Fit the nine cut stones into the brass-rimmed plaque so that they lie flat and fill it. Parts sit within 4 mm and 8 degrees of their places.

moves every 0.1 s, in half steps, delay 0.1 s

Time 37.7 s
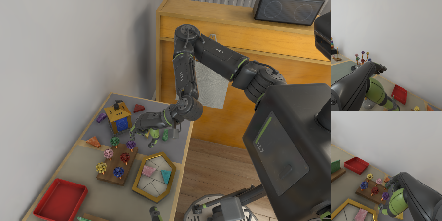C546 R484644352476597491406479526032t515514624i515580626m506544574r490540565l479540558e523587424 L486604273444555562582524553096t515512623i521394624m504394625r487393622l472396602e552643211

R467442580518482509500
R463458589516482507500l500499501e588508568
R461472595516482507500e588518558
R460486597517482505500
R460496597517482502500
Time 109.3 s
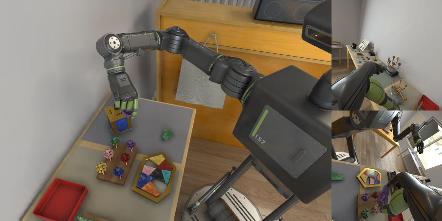C546 R472630369487599489563499423032t515515624i515579625m507545562r490543556l478541551e513597440 L520604248423555531550524583096t515512623i521394624m504394625r487393622l472396602e607643221

R544584459499476498500e488502489 Le500502500
R540586463499478498500
R536588466500478500500
R538592467500478500500
R536590468498478501500
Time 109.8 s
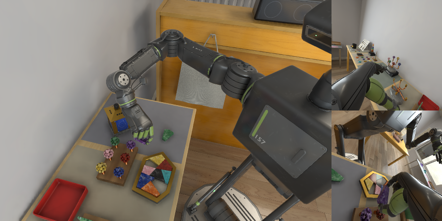C546 R485657357491599486580499440032t515515624i515579625m507545562r490543556l478541551e508599435 L520604248423555531550524583096t515512623i521394624m504394625r487393622l472396602e607643221

R535586470498478501500
R531566472500484500500e471510467
R527542476500488500500
R517518486
R507504497
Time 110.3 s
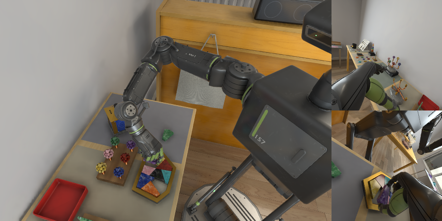C546 R493676350494599484589498454032t515515624i515579625m507545562r490543556l478541551e502602428 L520604248423555531550524583096t515512623i521394624m504394625r487393622l472396602e607643221

hold
hold
hold
hold
hold
hold
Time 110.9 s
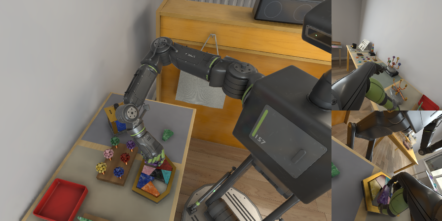C546 R493676349493598484589498454032t515515624i515579625m507545562r490543556l478541551e502602428 L520604248423555531550524583096t515512623i521394624m504394625r487393622l472396602e607643221

R500498500
hold
R503498500
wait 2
R495498504500502503500
R491500508498502504500
R495502507
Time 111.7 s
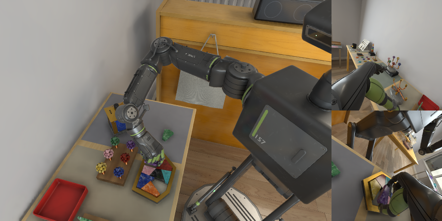C546 R492676350492598484588499453032t515515624i515579625m507545562r490543556l478541551e502602429 L520604248423555531550524583096t515512623i521394624m504394625r487393622l472396602e607643221

R500504503
R503506500
R504508499
R506508498
R507504497
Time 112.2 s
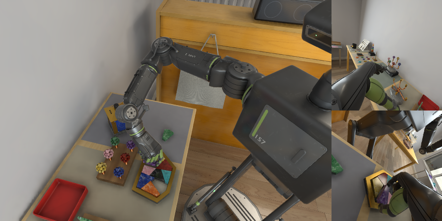C546 R491678351492598483588499453032t515515624i515579625m507545562r490543556l478541551e502603429 L520604248423555531550524583096t515512623i521394624m504394625r487393622l472396602e607643221

R507502497
R504502499
R503502500
hold
Rt500514498
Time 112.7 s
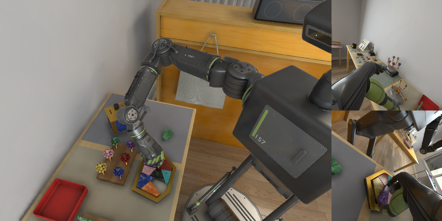C546 R492680350492598483588499453032t515515624i515579625m507545562r490543556l478541551e502603428 L520604248422555531550524583096t515512623i521394624m504394625r487393622l472396602e607643221

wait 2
Rt500507499i501493499
Rt501500500i500499500
Rt500498500i500502500
Rt500496500i500504500
Rt500495500i500507500m500499503r500499502l500499502
Rt500495500i500508500m500499506r500500504l501497503
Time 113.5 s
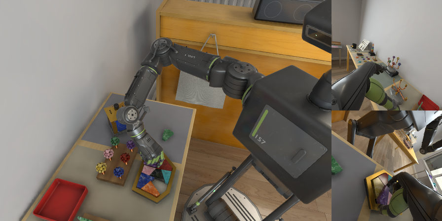C546 R492680350492598483588499453037t515511624i515581625m507545562r490543556l478541551e502603428 L520604248423555531550524583096t515512623i521394624m504394625r487393622l472396602e607643221

Ri500507500r500499504l500498505
Rt500499500m500500506r500497504l500499503
Rm500500506r500498504l500500502
Rm500500505r500499505l501500502
hold
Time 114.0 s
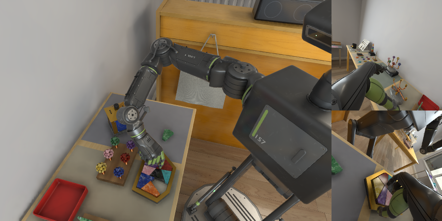C546 R492680350492598483588499453044t515507624i515588625m507544571r490540562l478539556e502603428 L520604248423555531550524583096t515512623i521394624m504394625r487393622l472396602e607643221

R503496500i501500500m500500502r500500502l501500502
R503488500i501499501r500500501l500500502
R502476499i500498500r500500501
R502476499i500498500
Ri500498500
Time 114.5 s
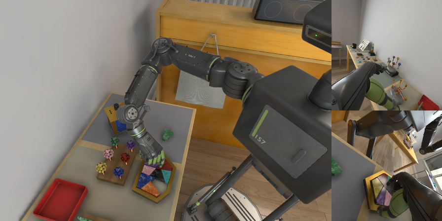C546 R492677350492598483588500453043t515507624i515588626m507544574r490540566l478539559e502603429 L520604248423555531550524583096t515512623i521394624m504394625r487393622l472396602e607643221

R503496500i500499500
hold
hold
R509488518505500496500t501505500i500495500
R520478541514500492500
R527476563521500488500i500495500
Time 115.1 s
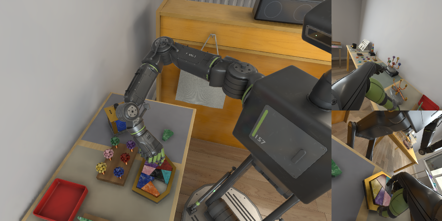C546 R493675352493599485588499453041t515508624i515585625m507544575r490540566l478539559e503602430 L520604248423555531550524583096t515512623i521394624m504394625r487393622l472396602e607643221

R534478578527500486500t500504500i500496500
R538488585529500485500t500504500
R537500588529500485500t500501500i500498500
R536514586529500485500t500506500i500493500m500500498r500500499l501500499
R533526579529500485500t500502500i500497500m500500499r500500499l501500500
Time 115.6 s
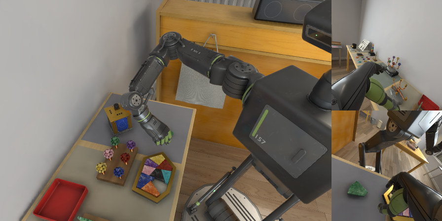C546 R502672374506599508588499453031t515514624i515578625m507544575r490540566l478539559e511601438 L520604248422555531550524583096t515512623i521394624m504394625r487393622l472396602e607643221

R526532561526500487500t500508499i500493499m500500498r500500498l500501499
R519530539517500492500t500498500i500504500m500500501r500500501l500500501
R509516518509500495500r500500501
R504504505
hold
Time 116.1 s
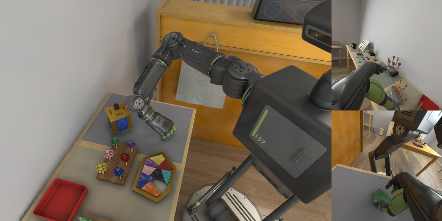C546 R508679389516595527588499452029t515516624i515577625m507544574r490540566l479539559e513602440 L520604248423555531551524583096t515512623i521394624m504394625r487393622l472396602e607643221

hold
hold
R503506503
R502516506500498500500
R503526503
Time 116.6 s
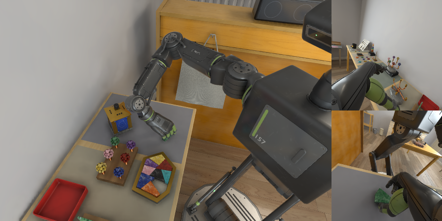C546 R508680389516595527588499453030t515515624i515578625m507544574r490540566l479539559e513602440 L520604248422555531550524583096t515512623i521394624m504394625r487393622l472396602e607643221

R503532500500498500500
R503526500
R503518500
R503508500
hold
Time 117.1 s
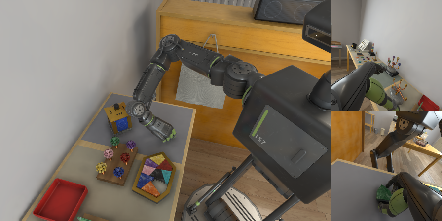C546 R508686389515595527589499454030t516515624i515578625m507544574r490540566l479539559e511604438 L520604248422555531550524583096t515512623i521394624m504394625r487393622l472396602e607643221

Rt498501500
hold
Ri499501500
hold
Rt497501501
R501506502
Rt498505500i500496500
R501500502
R503492503t498505500i500495500
